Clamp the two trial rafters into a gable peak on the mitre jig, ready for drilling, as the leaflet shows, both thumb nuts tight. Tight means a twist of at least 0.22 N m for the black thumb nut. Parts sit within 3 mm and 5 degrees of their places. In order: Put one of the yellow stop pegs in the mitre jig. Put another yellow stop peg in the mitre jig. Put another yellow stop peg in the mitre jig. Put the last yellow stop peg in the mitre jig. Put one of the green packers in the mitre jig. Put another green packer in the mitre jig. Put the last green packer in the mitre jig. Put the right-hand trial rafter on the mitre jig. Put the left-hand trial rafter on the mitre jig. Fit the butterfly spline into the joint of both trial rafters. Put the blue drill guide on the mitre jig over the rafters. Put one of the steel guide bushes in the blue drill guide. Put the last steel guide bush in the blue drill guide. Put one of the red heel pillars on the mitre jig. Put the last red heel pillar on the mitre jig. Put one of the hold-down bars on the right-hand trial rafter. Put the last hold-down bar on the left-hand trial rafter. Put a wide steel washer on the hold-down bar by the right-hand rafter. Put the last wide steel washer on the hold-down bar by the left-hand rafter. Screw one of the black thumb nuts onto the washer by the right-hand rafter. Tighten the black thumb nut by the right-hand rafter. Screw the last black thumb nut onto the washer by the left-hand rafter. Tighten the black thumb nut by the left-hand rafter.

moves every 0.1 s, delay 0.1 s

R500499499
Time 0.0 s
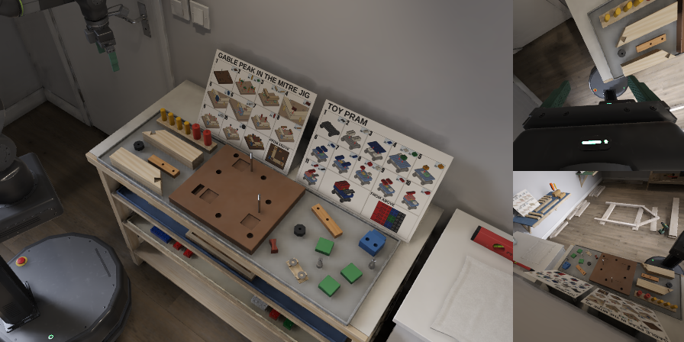C550 R377730563500600500555500416110e314642502

R499494499
R499486499
R499475500
R500464499
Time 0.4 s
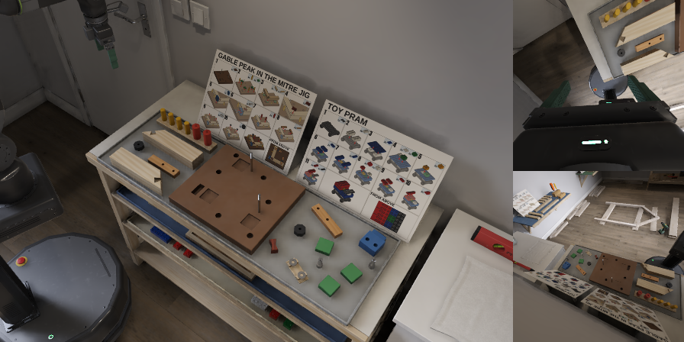C550 R377724563500600500555500416110e313642501

R500456499
R499453499
R499453499
R500456499
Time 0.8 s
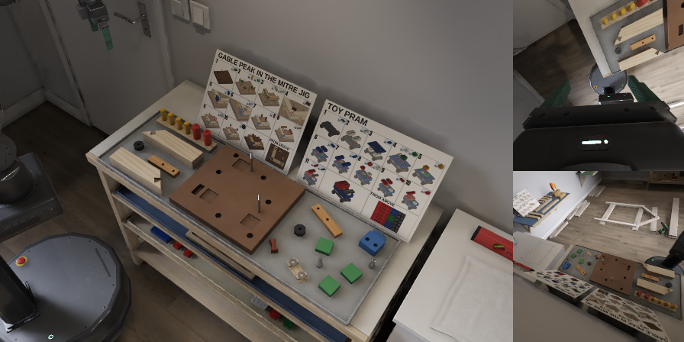C550 R377705563500600500555500416110e311641498

R500464499
R500475500
R500486500
hold
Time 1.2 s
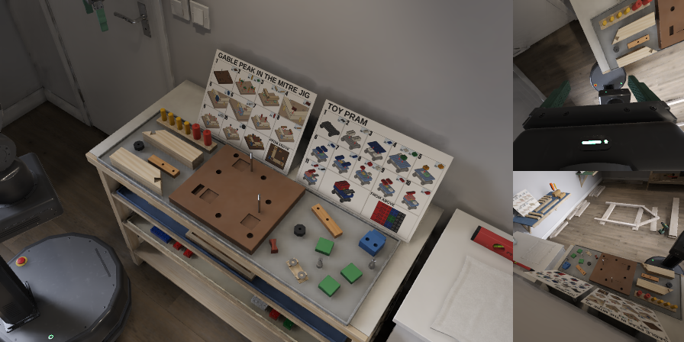C550 R377693563500600500555500416110e311641498

R499499499
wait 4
R499499499
hold
hold
hold
B500498501
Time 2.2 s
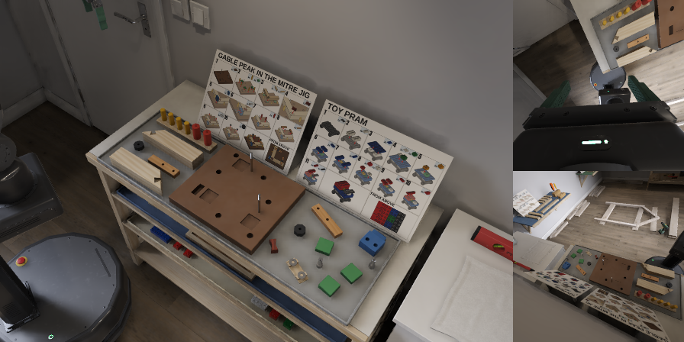C550 R377693563500600500555500416110e311641498

B501493502
B501485504
B502478507
B502471510
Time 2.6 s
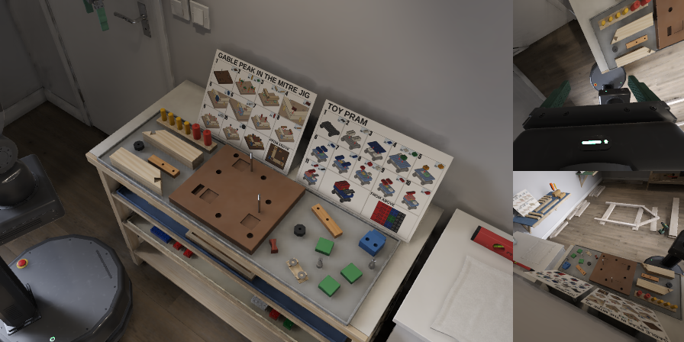C550 R379693560500600500556500417110e314641494

B503464512
B504457514
B505452515
R501500498 B505447517
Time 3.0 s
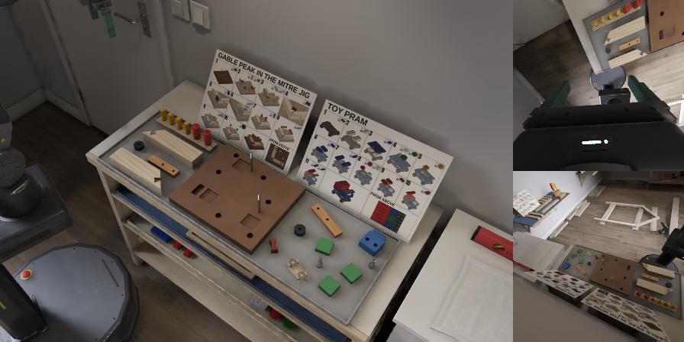C550 R387693549500600500559500419110e325641481

B505442519
B506438520
B506435521
B506432522
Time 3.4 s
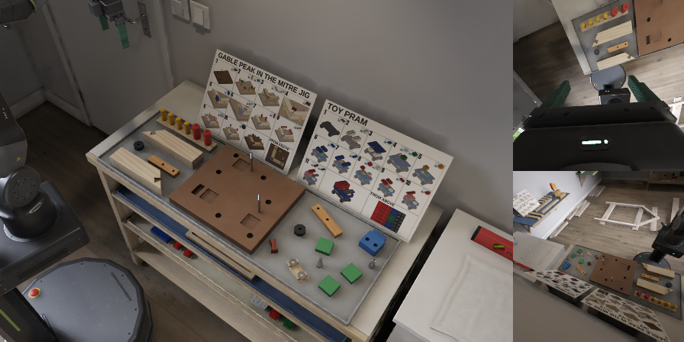C550 R399693534500600500564500423110e341641463

R500499499 B507430523
B507429523
B507428523
B507429523
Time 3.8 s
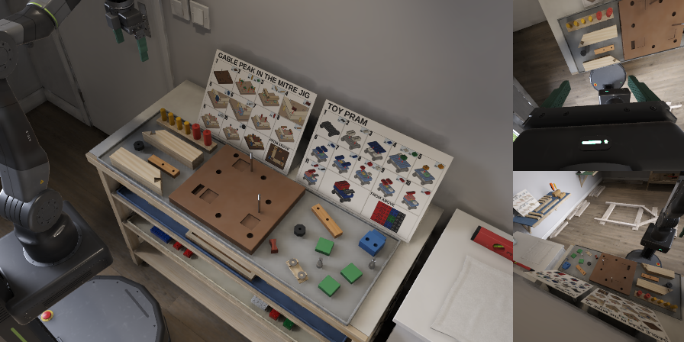C550 R414693518500600500569500428110e362641443

B507430522
B507432522
B506434521
B506437520
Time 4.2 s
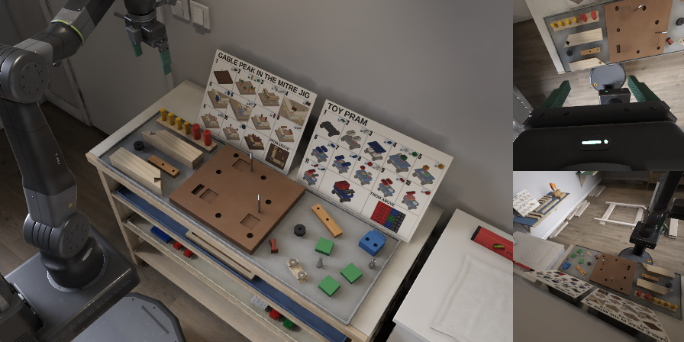C550 R430693503500600500574500433110e383641425

B506442519
B505447518
B504452516
B504457514
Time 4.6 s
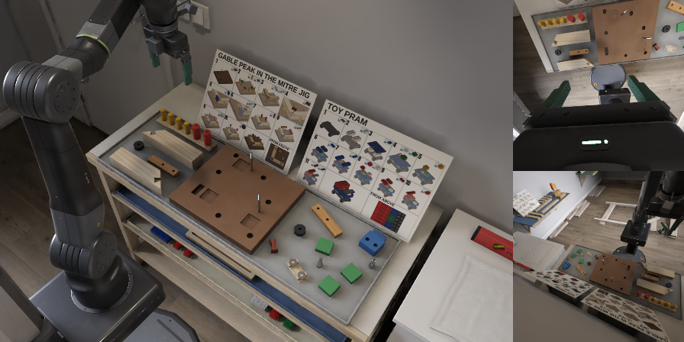C550 R444693493500600500577500437110e400641411

B503463511
B503470509
B502477507
B501485505
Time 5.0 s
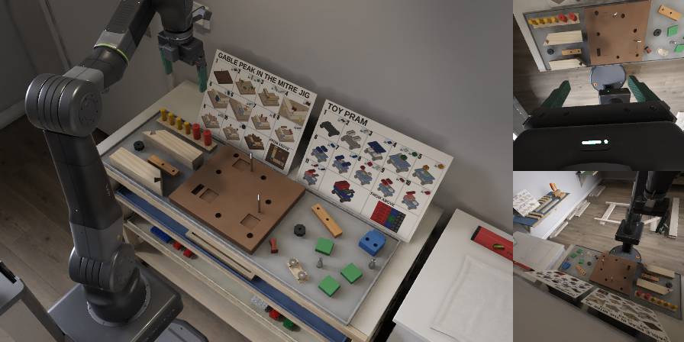C550 R452693487500600500579500439110e411641404

B500492503
hold
hold
hold
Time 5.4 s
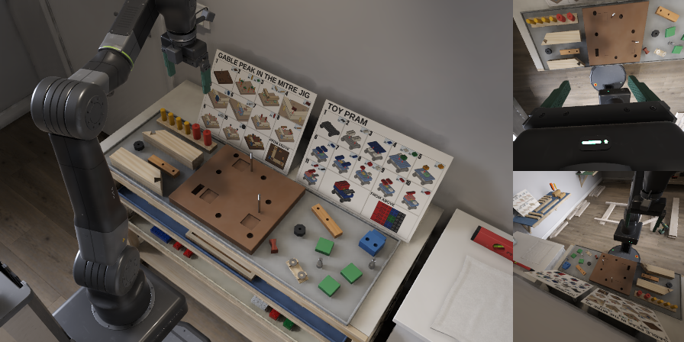C550 R453693486500600500580500439110e412641403

hold
hold
R499498504500498500460
R497499510500496500460
R494509519500494500460
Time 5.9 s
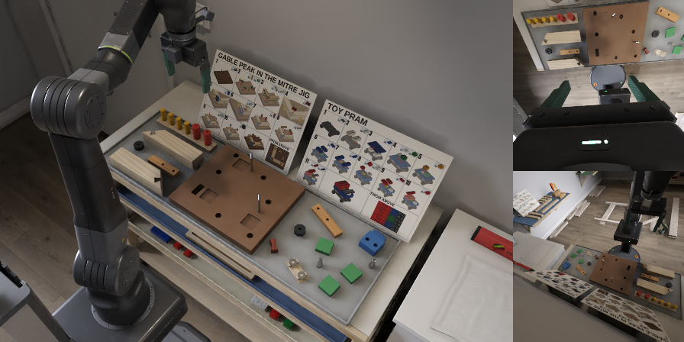C550 R452692487500600500581500441110e412641405

R492521526500492500500
R491532531500490500460
R491537533501489500475
R491539532501489500500
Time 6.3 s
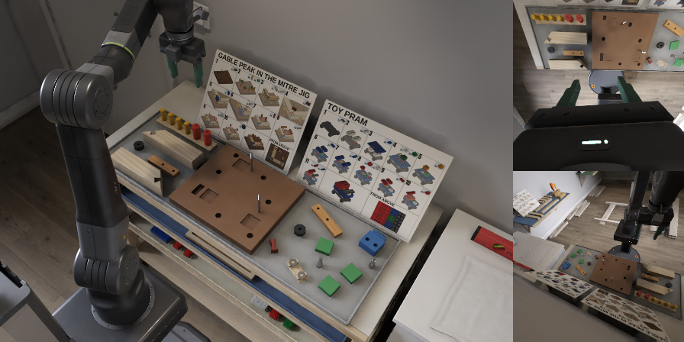C550 R449703499500600499588500452070e413644416

R490540531501489500500
R491541531500489500500
R491541530500489500500
R491541530501490500500
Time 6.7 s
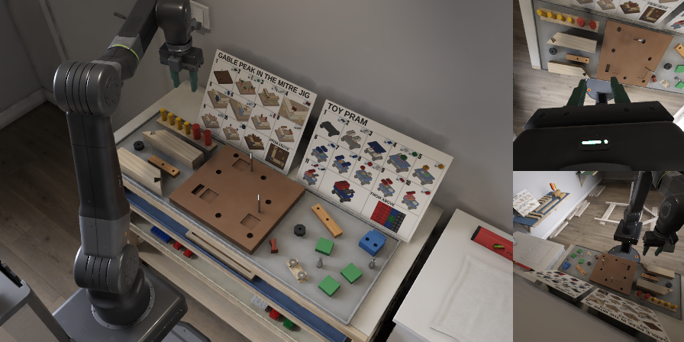C550 R445721514500600499595500468045e414649430

R491541529501490500500
R492541528501490500500
R492542528501490500500
R492542528501490500500
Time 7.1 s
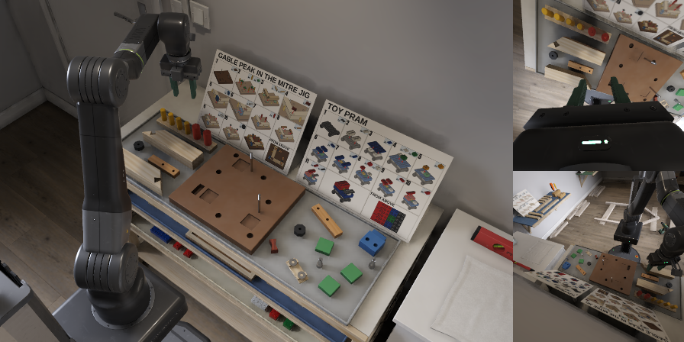C550 R441739527500600500598500482045e414657444

R492542528500490500500
R492542527500491500500
R492543526501491500500
R493543525501491500500
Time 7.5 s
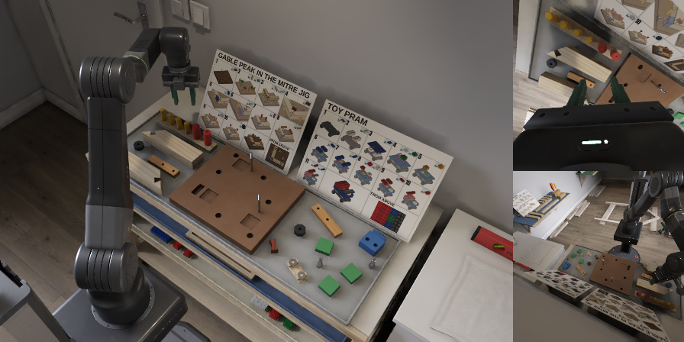C550 R437761541500600499600500499045e413669458

R493543524501491500500
R493543522501492500500
R494541519501494500500
R497532513501496500500
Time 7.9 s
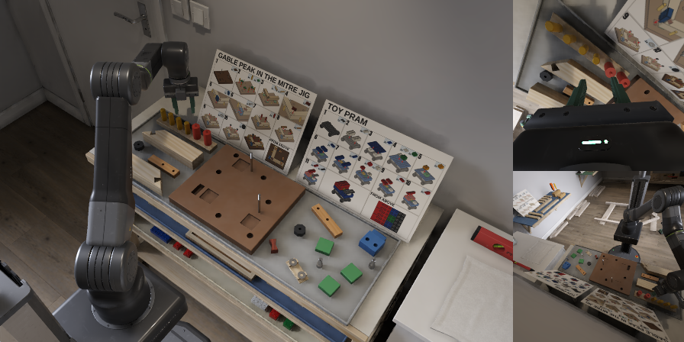C550 R435778550500600500600500510045e413682470

R499521506500497500500
R499510501
hold
hold
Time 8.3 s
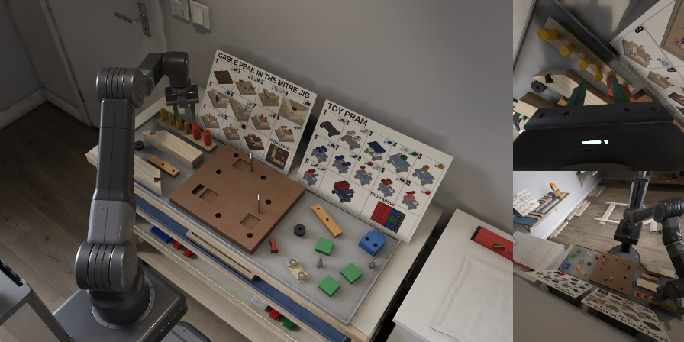C550 R434786553500600499599500513045e412686473

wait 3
R501498499
R501498498
hold
hold
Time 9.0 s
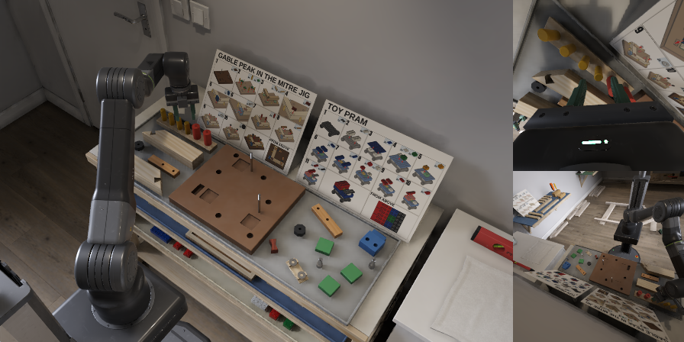C550 R434786553500600499599500513045e413686473

hold
R500505500
R500512500501500501500
R500518500
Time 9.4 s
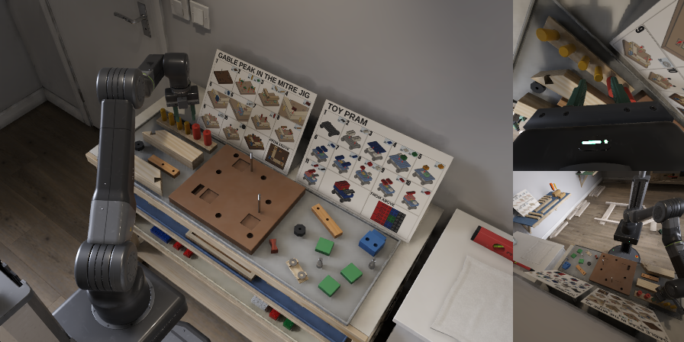C550 R434789553500600500599500513045e413687474

R501519500
R500517499
R500512499
R500505498
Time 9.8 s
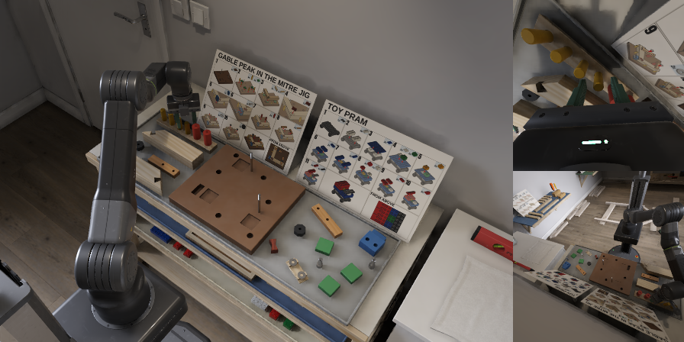C550 R434796554499600500599501513045e413691476

hold
hold
R500499499500501500460
R500499499500501500460
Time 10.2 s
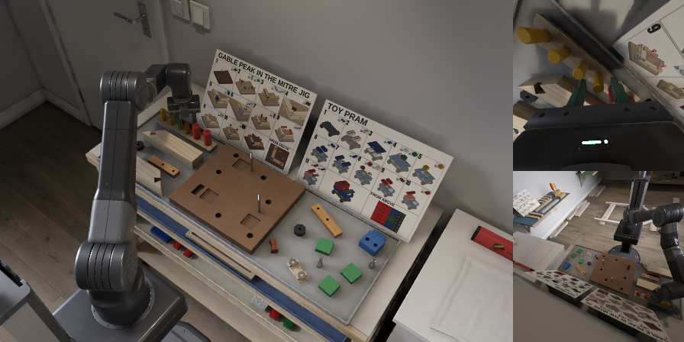C550 R434797554499600500599501512045e413691476

R500499499500500500460
hold
R500499499501500500460
hold
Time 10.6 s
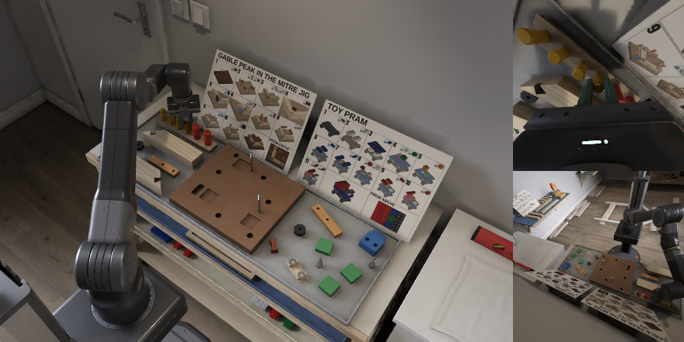C550 R434797554499600500599500512018e413691476

R500499499500500500500
hold
hold
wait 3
R501490498
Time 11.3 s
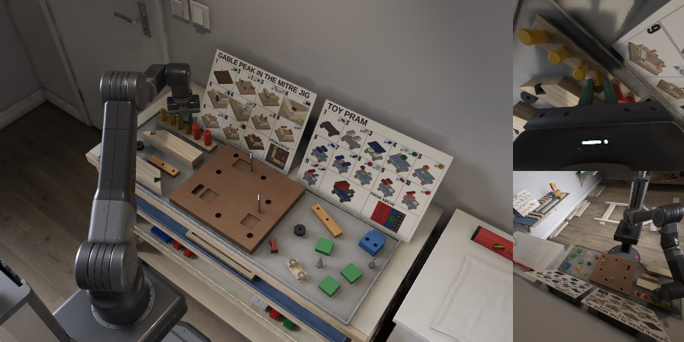C550 R434797554500600500599500512018e413691476

R501479498
R500467499
R501460498
R504459495
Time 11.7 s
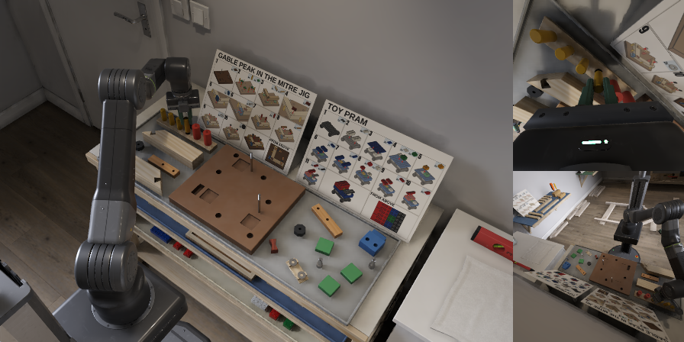C550 R434787554500600500599500512018e413685472

R510463491
R523472484
R535481476
R540491471
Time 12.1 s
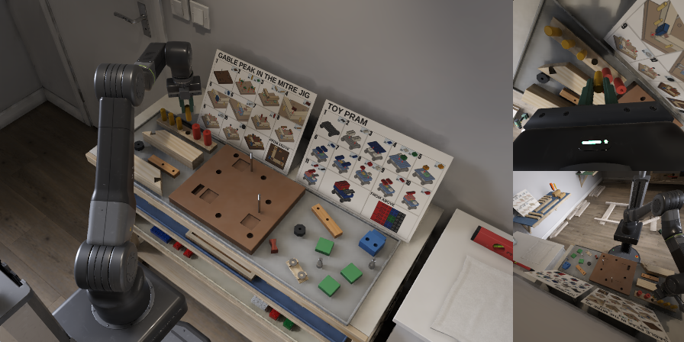C550 R441773549499600500599500512018e417677465

R541497469
R542503469
R542507470
R541512470
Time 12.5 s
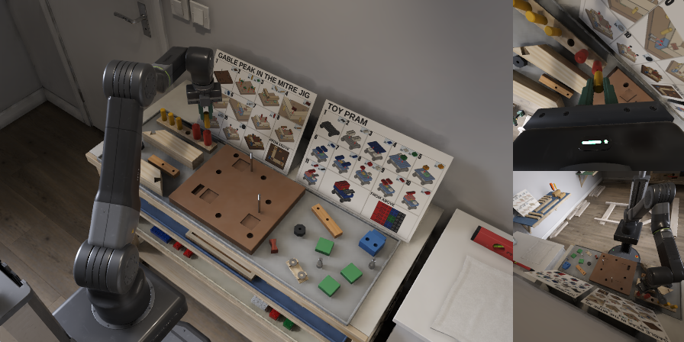C550 R459773536499600501599501512018e426672459

R539516471
R535520474
R529524478
R519523486
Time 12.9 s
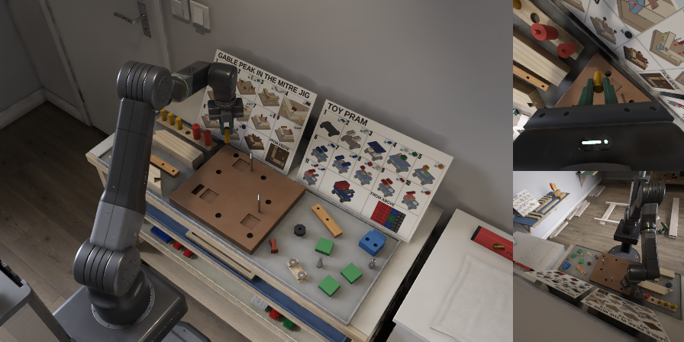C550 R475780524499600500599501512018e435673457

R509518493
R502509497
hold
hold
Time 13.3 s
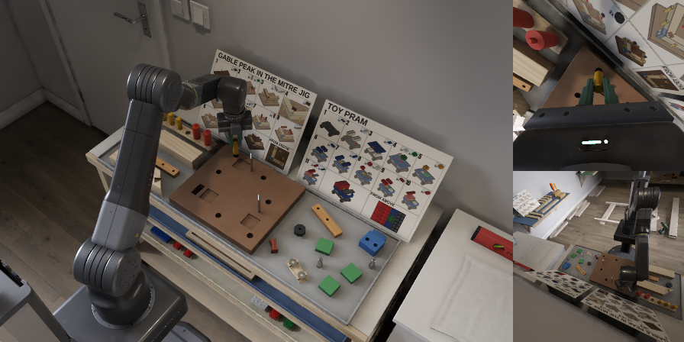C550 R479787522499600500599501512018e437675458

hold
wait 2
R500500500
R499500500
hold
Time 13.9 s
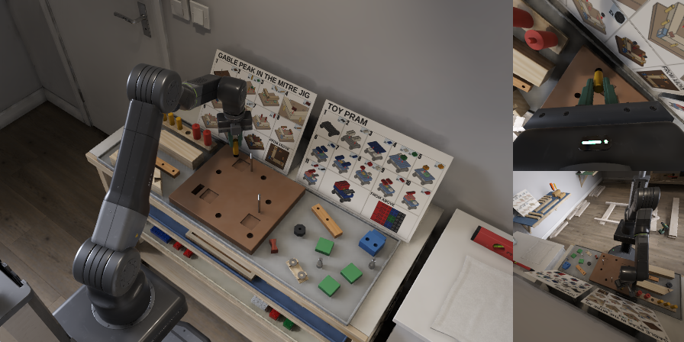C550 R479787522499600500599501512018e437675459

hold
hold
R501504499
R501510500
R501514500500499499500
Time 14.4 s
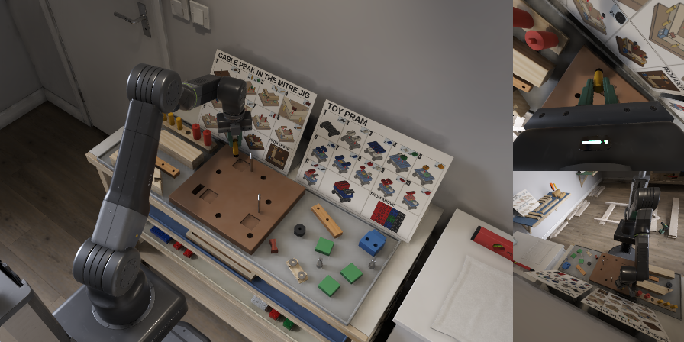C550 R479789522499600500599501512018e437676460

R500514500
R499513499500500500500
R500511499
R500506499
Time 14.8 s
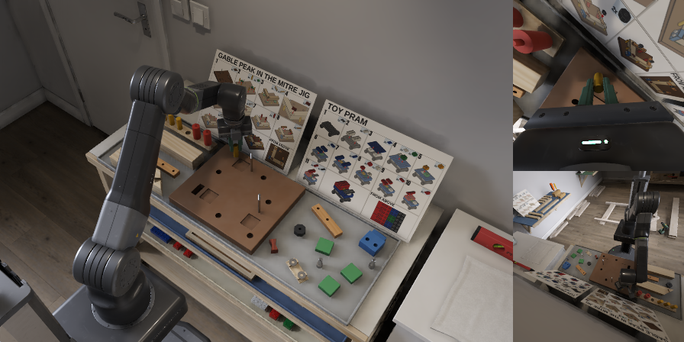C550 R479795522500600500599500513018e438679462

hold
hold
R500501499500500500512
hold
hold
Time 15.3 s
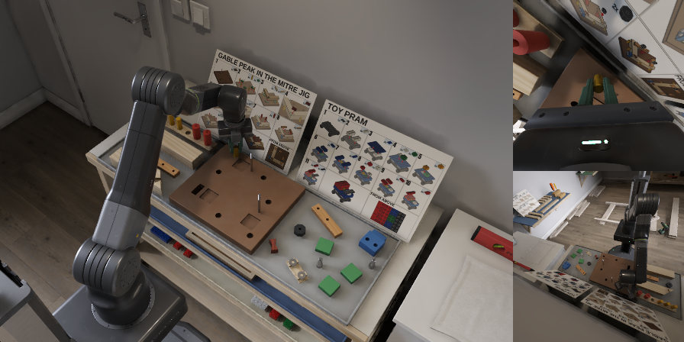C550 R479796522500600500599500513018e438680462

hold
hold
hold
R499494499
R499486499
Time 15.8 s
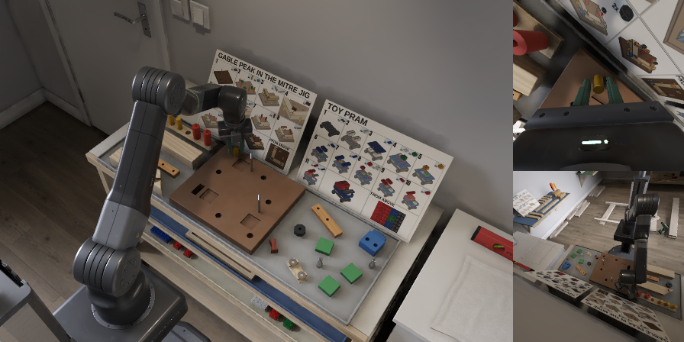C550 R479796522500600500599500513030e438679462

R499477499
R497472501
R489473507500500500516
R478476515
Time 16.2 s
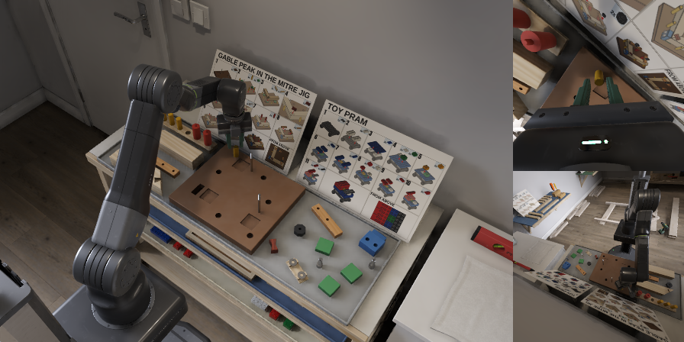C550 R478786523500600500599500513030e435675459

R468482522
R462487526
R459491528
R459494528
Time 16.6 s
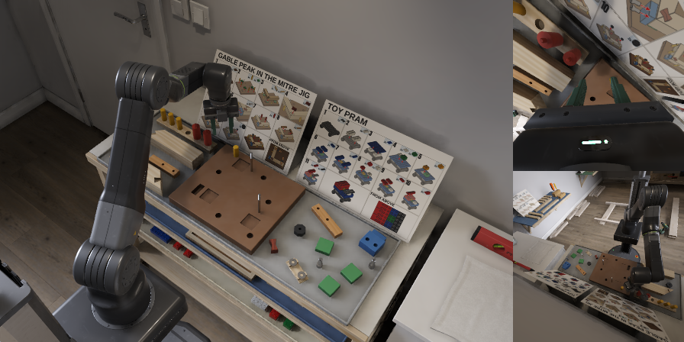C550 R464779533500600500599500513046e426675462

R459497528
R459499528
R459501528
R460503527
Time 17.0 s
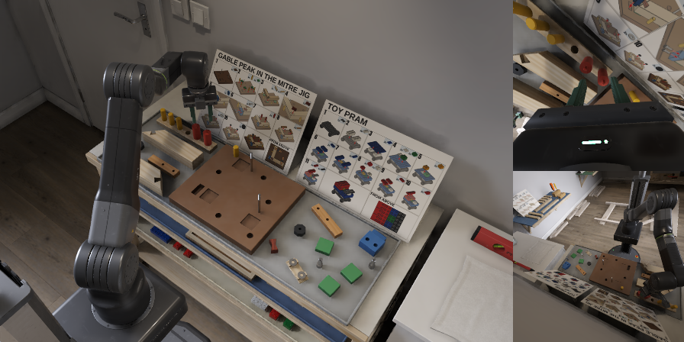C550 R446779546500600500599500513046e417680468

R461506526
R464509525
R471512520
R482513512
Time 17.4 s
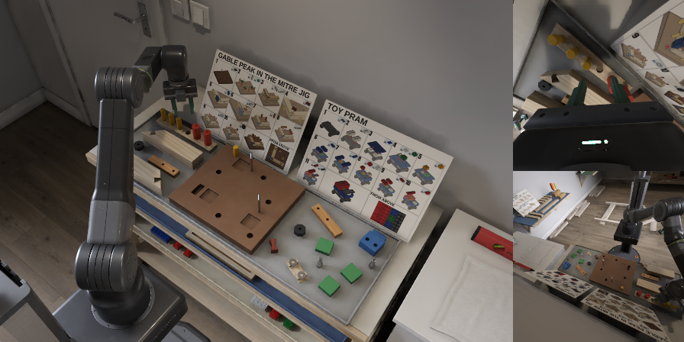C550 R430782558500600500599500513046e409689475

R492510504
hold
R500500499
hold
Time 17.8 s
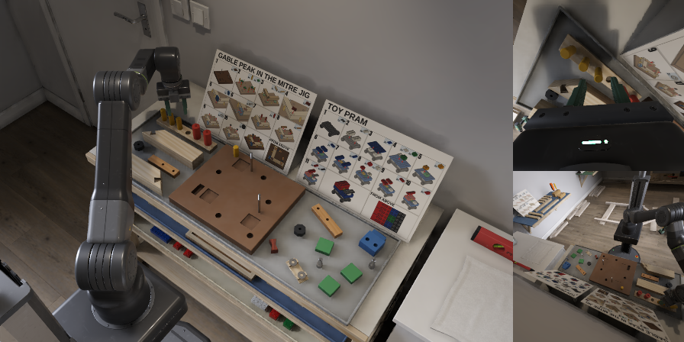C550 R426786560500600500599500513046e408691476

hold
hold
hold
R501498498
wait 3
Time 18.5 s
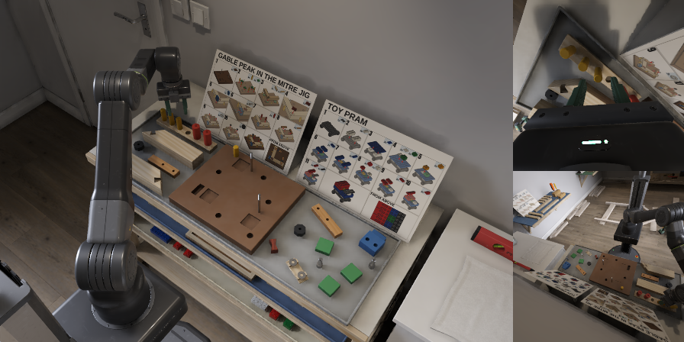C550 R427786560500600500599500513046e409691476

R499505498
R499512497
R500518497
R500520497
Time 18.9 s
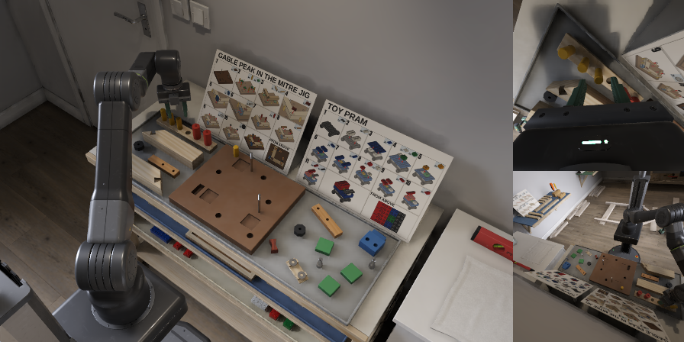C550 R426791560500600500599500513046e408693477

R500517498
R500511499
R500506499
hold
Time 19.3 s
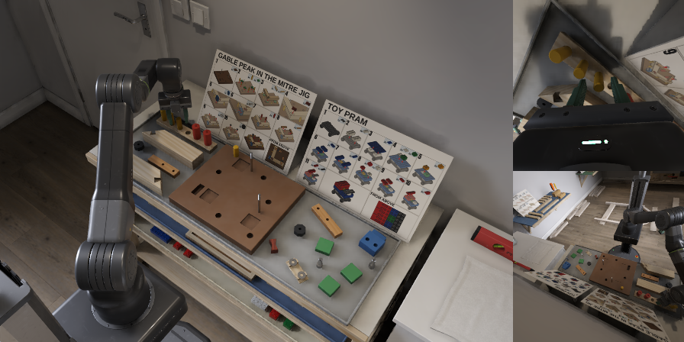C550 R426797560500600500599500513046e408695479

hold
R501498499500500500460
R501498499500500500460
R500499498500500500460
R500499498500500500469
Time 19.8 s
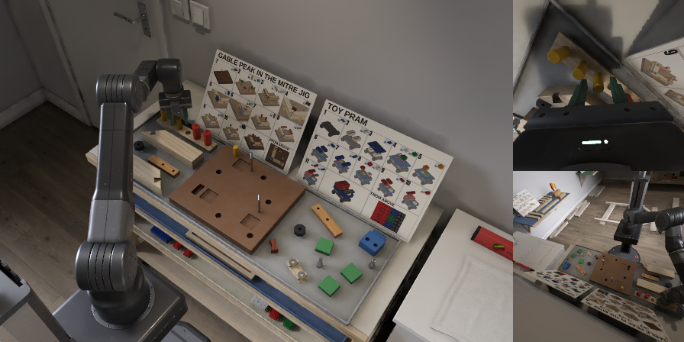C550 R426797560500600500599500513018e409695479

R500499499
hold
hold
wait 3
R500490499
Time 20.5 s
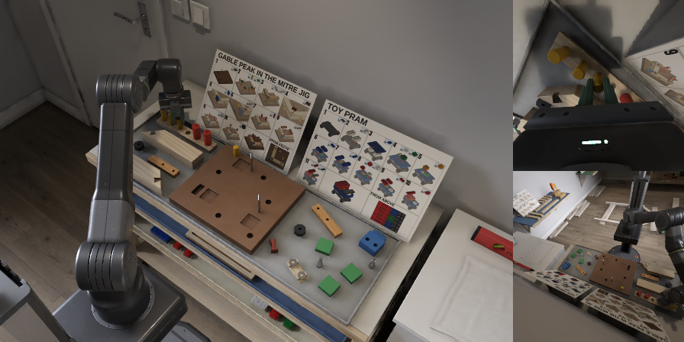C550 R426797560500600499599500513018e409696479

R501479498
R504467493
R509461486
R516462476
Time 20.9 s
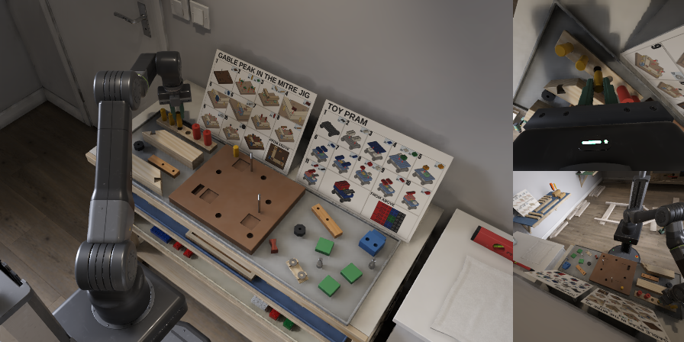C550 R428784557500600500599500513018e409688474

R522468466
R527476460
R528484458500500500500
R529491456
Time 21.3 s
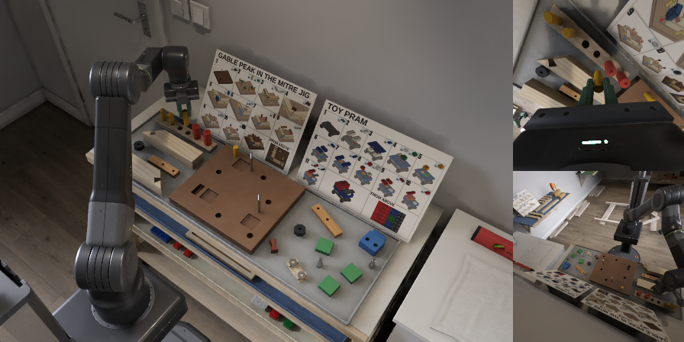C550 R439774541500600500599500513018e415673462

R530495456
R531499456
R530503456
R529508456
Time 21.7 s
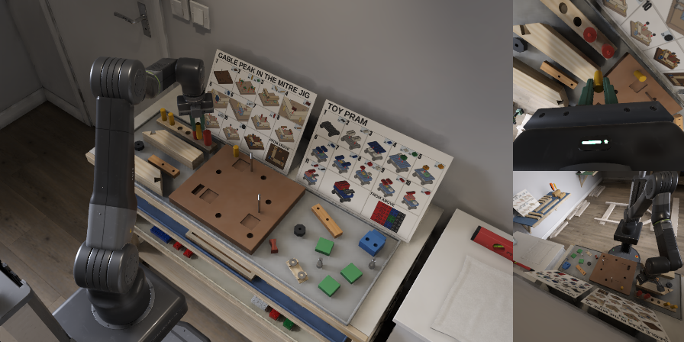C550 R452774522500600500599500513018e421664451

R529513457
R526519461
R522523467
R514522479
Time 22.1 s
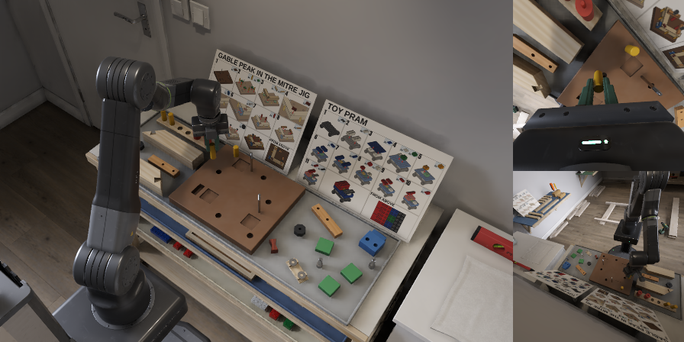C550 R463782506500600500599500513018e427661446

R507518489
R502510495
hold
hold
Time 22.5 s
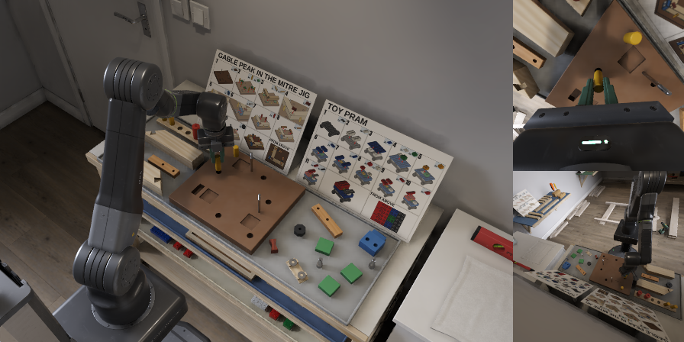C550 R465787503500600500599500513018e429663448

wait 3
R500500500
R499500500
hold
hold
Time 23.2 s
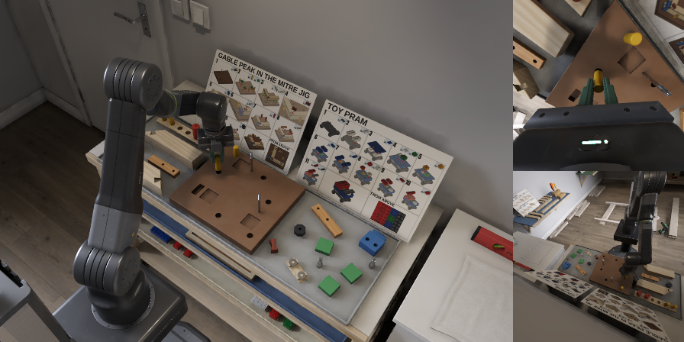C550 R465787503500600500599500513018e429663448

hold
R501504499
R501508499
R501509498
R500508498
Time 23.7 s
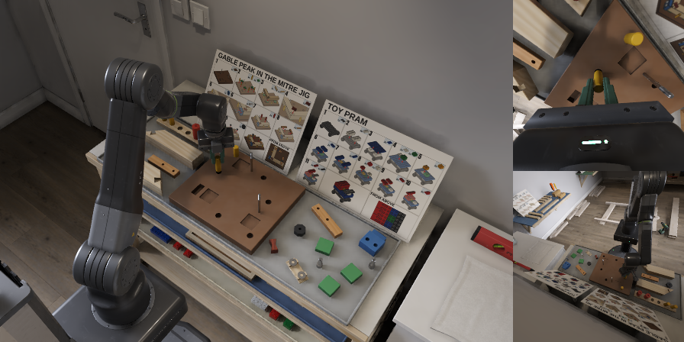C550 R465789503500600500599500513018e429664450

R500510499
R500513499
R500512499
R500508499
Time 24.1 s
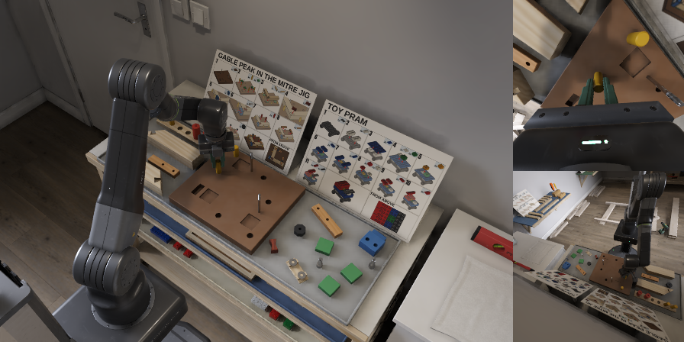C550 R465794503500600500599500513018e430667452

R500504499
hold
hold
R500501499500500500512
hold
